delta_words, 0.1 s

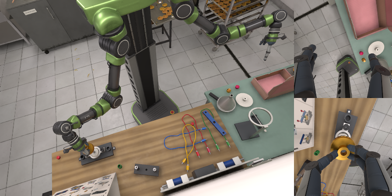R -471 1007 245, -1 100 4, -59 -4 80, 19, tips 0 -19 144, 12 19 146, -12 16 146. L 744 978 897, 5 100 -1, -18 0 -98, 126, tips 0 75 145, 12 -74 147, -12 -74 147. Base. Camera 2047, -9 87 49, 99 10 0

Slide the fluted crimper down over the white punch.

R right 1 away 1 tipleft 1 close 15t500525489i500475489m500480490 L right 0 B500500500
